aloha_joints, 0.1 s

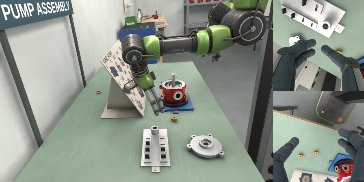R joints -63 -45 130 -34 -107 -59, 161 -194 1000, 0 0 -100, -47 88 0, 82, tips 0 -51 145, 12 49 146, -12 49 146. L joints 14 2 88 23 -101 108, 399 298 950, -39 20 -90, 33 -88 -34, 11, tips 0 14 145, 12 -14 147, -12 -13 147. Torso joints 842. Base. Camera 328 933 1319, 20 -89 -41, -98 -18 -9
[0.244, 0.039, 1.537, 0.399, -1.766, 1.877, 0.08, 0.000, 0.014, 0.145, 0.012, -0.014, 0.147, -0.012, -0.013, 0.147, -1.096, -0.783, 2.267, -0.589, -1.868, -1.033, 0.65, 0.000, -0.051, 0.145, 0.012, 0.049, 0.146, -0.012, 0.049, 0.146, 0.842, 0.000, 0.000, 0.000]

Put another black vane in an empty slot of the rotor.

[0.421, 0.197, 1.241, 0.415, -1.635, 1.932, 0.08, 0.000, 0.014, 0.145, 0.012, -0.014, 0.147, -0.012, -0.013, 0.147, -1.096, -0.783, 2.267, -0.589, -1.869, -1.033, 0.66, 0.000, -0.050, 0.145, 0.012, 0.049, 0.146, -0.012, 0.049, 0.146, 0.842, 0.000, 0.000, 0.000]
